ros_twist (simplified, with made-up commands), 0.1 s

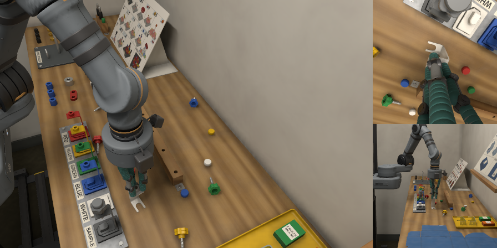R 405 -144 91, 0 0 -100, -94 35 0, 16. Base. Camera 318 -529 672, 36 63 -69, 89 -46 4

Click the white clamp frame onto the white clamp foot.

twist: {linear: {x: -0.006, y: 0.008, z: 0.017}, angular: {x: 0.01, y: 0.00, z: -0.08}}
gripper: {position: 0.000}
cmd_vel: {linear: {x: 0.000, y: 0.000}, angular: {z: 0.00}}
